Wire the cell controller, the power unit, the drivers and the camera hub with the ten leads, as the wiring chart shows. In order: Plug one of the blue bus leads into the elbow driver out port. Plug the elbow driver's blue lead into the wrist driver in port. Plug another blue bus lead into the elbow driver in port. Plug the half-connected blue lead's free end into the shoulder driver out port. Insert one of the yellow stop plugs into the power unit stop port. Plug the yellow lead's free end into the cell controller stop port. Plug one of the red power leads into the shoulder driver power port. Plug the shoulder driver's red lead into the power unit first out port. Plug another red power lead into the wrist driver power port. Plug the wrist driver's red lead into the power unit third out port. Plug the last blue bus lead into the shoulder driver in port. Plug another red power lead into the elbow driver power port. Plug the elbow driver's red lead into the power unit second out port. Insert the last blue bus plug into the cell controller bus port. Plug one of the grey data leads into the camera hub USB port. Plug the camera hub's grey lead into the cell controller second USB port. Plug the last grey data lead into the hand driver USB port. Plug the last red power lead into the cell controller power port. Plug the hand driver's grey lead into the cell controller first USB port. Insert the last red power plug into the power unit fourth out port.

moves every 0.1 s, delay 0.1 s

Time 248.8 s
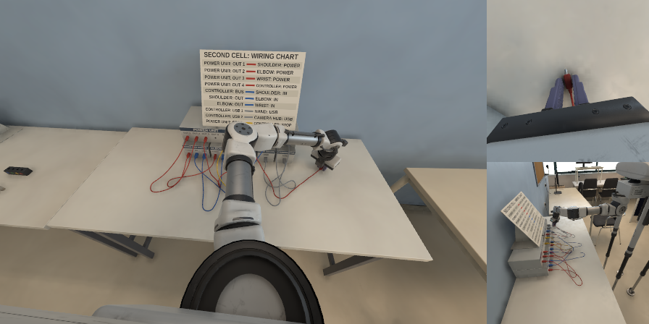C549 R592656376527594522563500423012e493578337 E505549

hold
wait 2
R500496499
R498490497
R493480493500498500500
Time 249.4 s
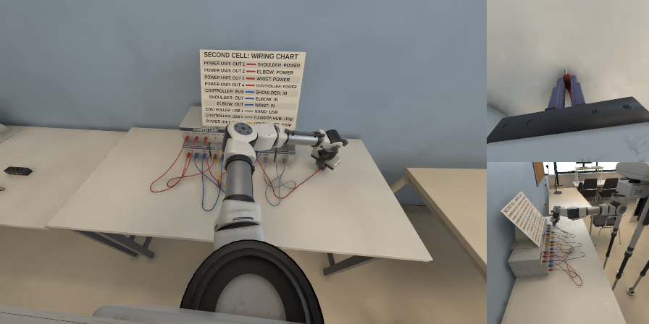C549 R592655376527594522563500423012e493578337 E505549

R487470488500496500500
R479460482500494500500e477471496
R474455477500492500500e472465493
R469452475500490500500e466463489
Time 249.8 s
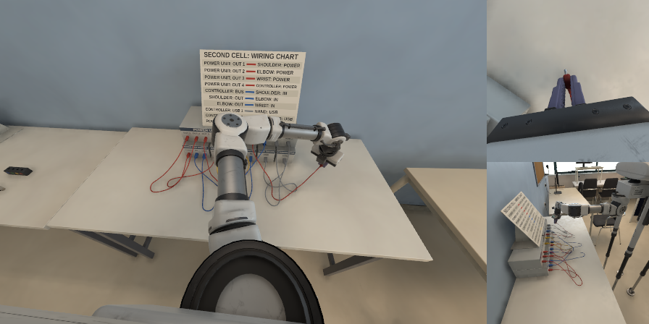C549 R585642370526594524568500427012e486571336 E505549

R465455475499489500500e464466486
R457463482499489500500e460472483
R449473490499489500500e456479480
R440484500500489500500e450485476
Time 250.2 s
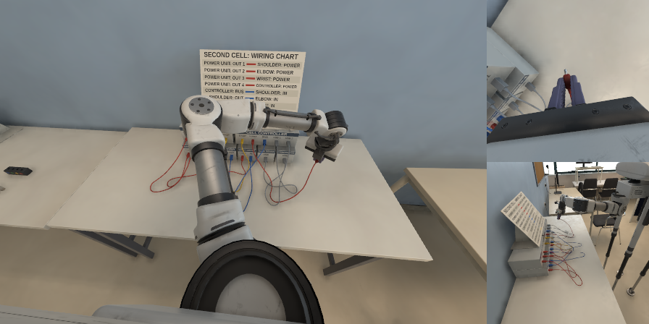C549 R570624361522593528579500438012e472556331 E505549

R433492506500489500500e447492472
R429497510500488500500e448496469
R429499511499488500500e450498466
R429499511500489500500e454499463
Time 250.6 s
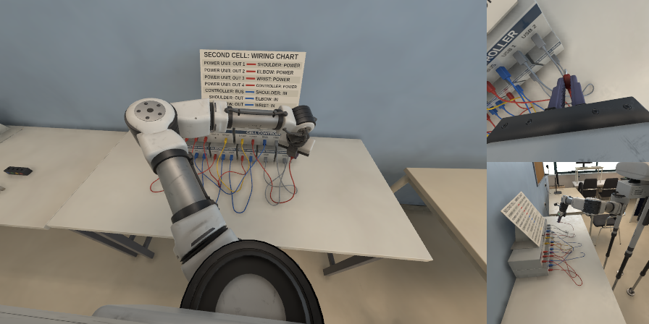C549 R542621363518593532588500452012e450553319 E505549

R429499511500489501500e457500461
R428499511500489501500e461500460
R429499511500489500500e466501460
R429499511500489500500e469503460
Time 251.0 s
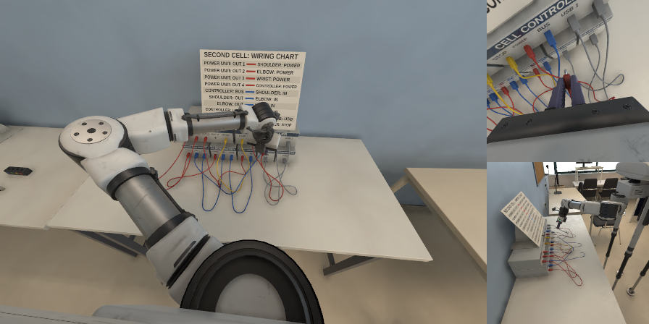C549 R513621367512593534594500466012e432553303 E505549

R429499511500489500500e474503461
R429499511500489500500e478502463
R431499511500489501500e482504468
R438501514500490501500e487506477
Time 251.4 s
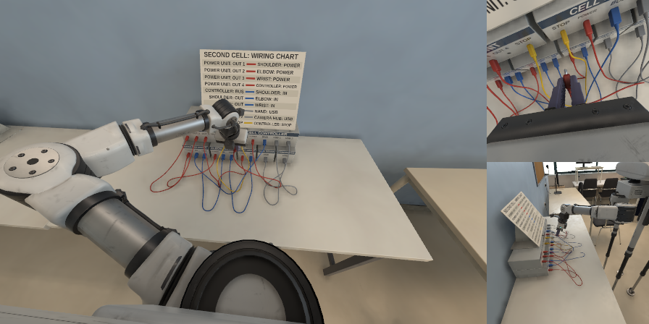C549 R484620372508593535598499481012e421554287 E505549

R448504518500492501500e492507487
R462508523501495500500e497509499
R475512526501497500500
R486513527
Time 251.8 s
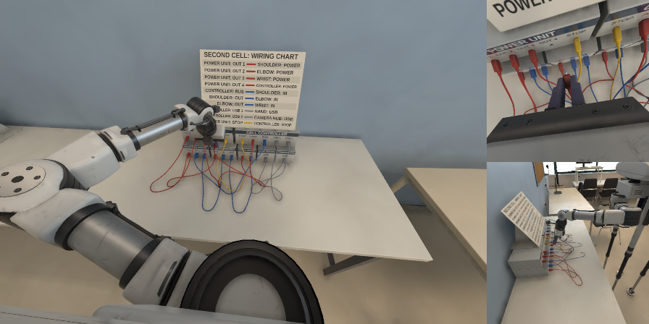C549 R464623380504593536600499491012e417557281 E505549

R493511525
R497508518500500501500
R498504512
R499502506
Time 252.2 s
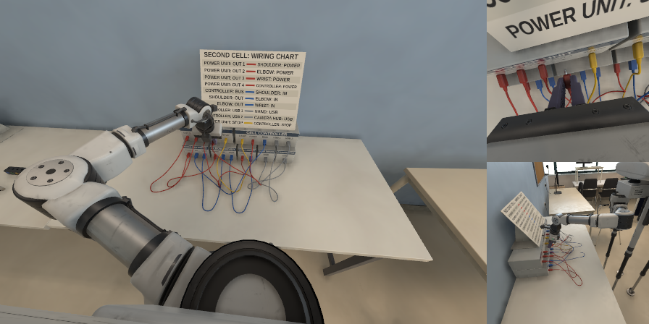C549 R461627389503593536600500492012e419562288 E505549

hold
hold
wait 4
R501500501
R501501502
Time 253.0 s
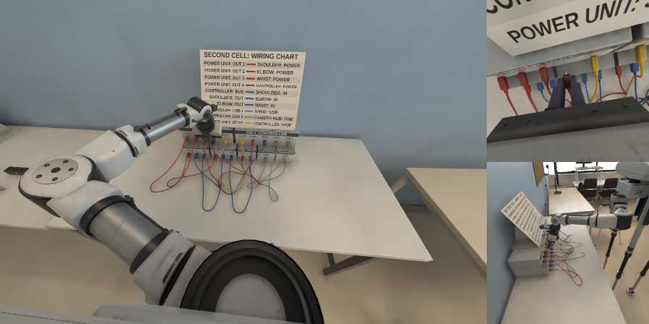C549 R461627390503593536600500492012e419562289 E505549

R501502503
R501503504
R501502504
R501502503501500500500e501498501
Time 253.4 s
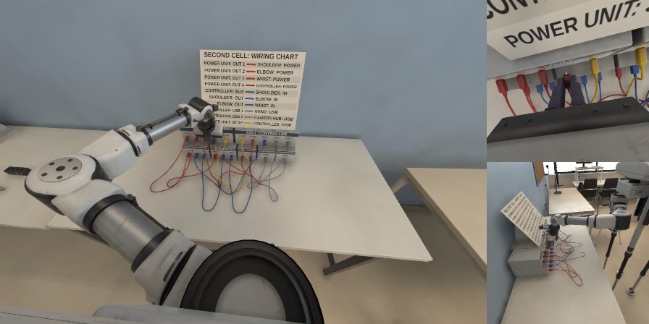C549 R462628391503593536600500492012e420563290 E505549

R501502503
R501501504
R500500506
R501500506
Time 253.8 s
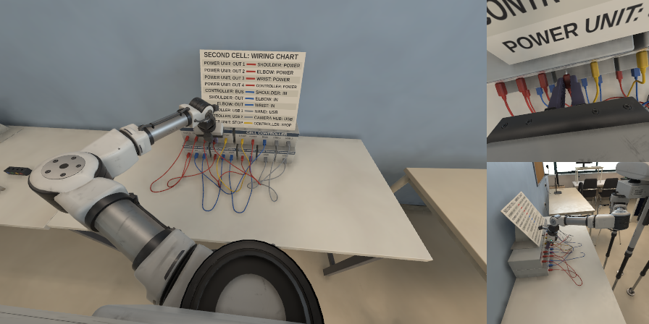C549 R462628393503593537600500492012e420563291 E505549

R501499506
R501499507
R501499509
R501500510
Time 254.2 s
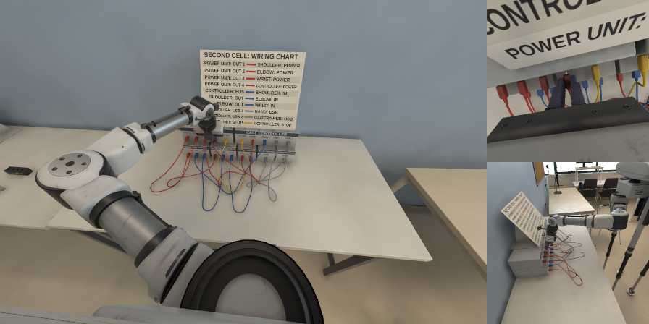C549 R462629394503593536600500492012e421563293 E505549

R502500511
R502500512
R502500510
hold
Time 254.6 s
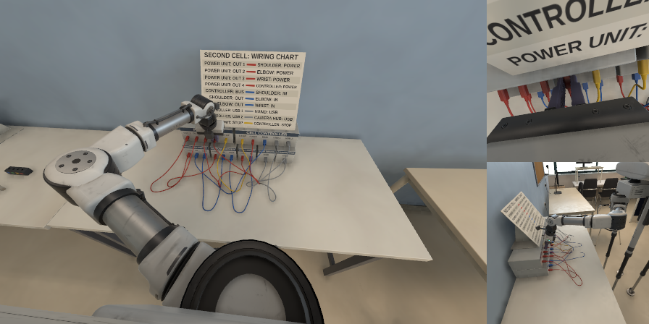C549 R462629396502594535600500492012e423564295 E505549

R500501501502500500500
hold
hold
hold
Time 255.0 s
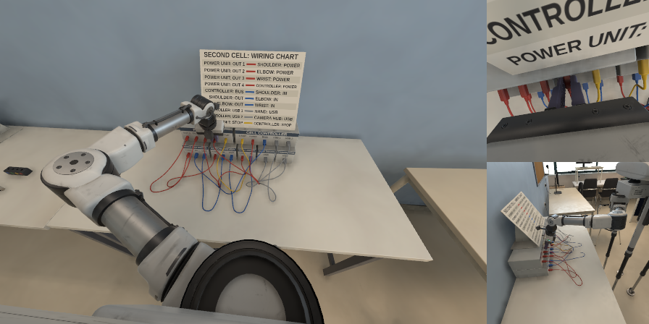C549 R462628395502593535600501492012e422564294 E505549

hold
R501500502
R501500501502500499500
R501500500
R501500499
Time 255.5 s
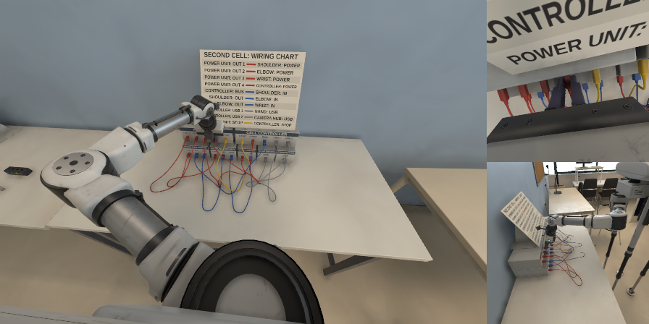C549 R462628395503593537600500492012e422564294 E505549

hold
hold
R501500499500500500511
hold
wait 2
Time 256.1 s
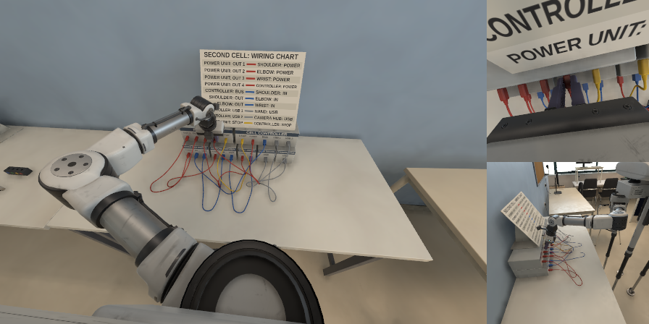C549 R462629395503593537600500492012e422564293 E505549

hold
hold
R500498499
R499496496
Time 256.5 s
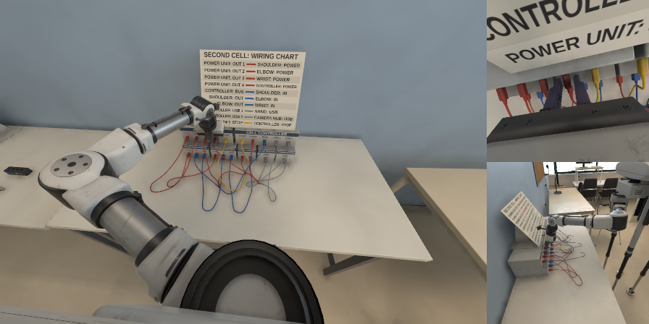C549 R462628395503593537600500492023e421564293 E505549

R499492489
R498488482
R495486474e490489477
R490488466e487488468
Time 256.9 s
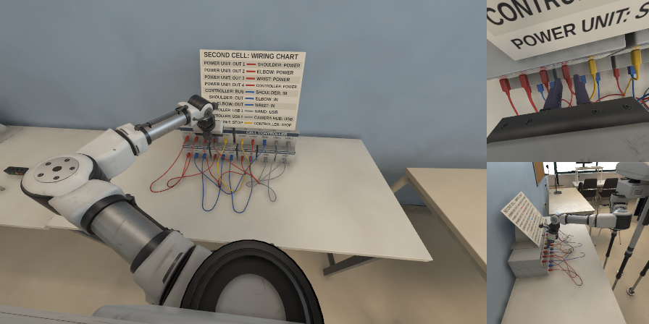C549 R461624388503593537600500492023e419561287 E505549

R481492461500500500540e484492459
R470497459499500499540e483498453
R458502460499500499540e484503449
R449506462499500500540e486506447
